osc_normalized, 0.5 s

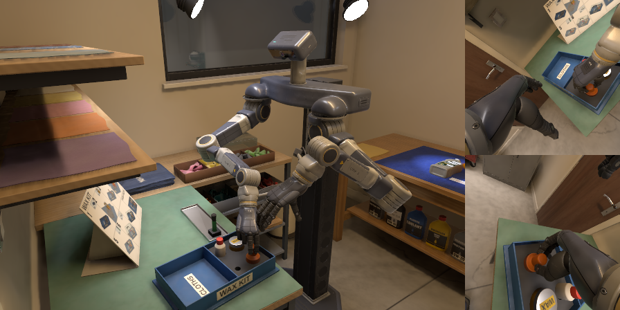R 416 228 887, 0 0 -100, 57 82 0, 19, tips 14 29 124, 24 63 125, 5 64 125, -11 43 56, -22 42 51. L 417 361 1062, 0 0 -100, -94 33 0, 96, tips 15 12 123, 21 -106 124, 4 -106 125, -13 -107 122, -28 -104 102. Base. Camera 955 988 1576, -49 -80 -35, -85 53 -3

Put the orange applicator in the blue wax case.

[-0.001, 0.000, -0.094, 0.000, 0.000, 0.000, 0.90, 0.000, 0.000, 0.000, 0.000, 0.000, 0.000, 0.000, 0.000, 0.000, 0.000, 0.000, 0.000, 0.000, 0.000, 0.000, 0.000, 0.000, 0.000, 0.000, 0.000, 0.000, -1.00, 0.000, 0.000, 0.000, 0.000, 0.000, 0.000, 0.000, 0.000, 0.000, 0.000, 0.000, 0.000, 0.000, 0.000, 0.000, 0.000, 0.000, 0.000]
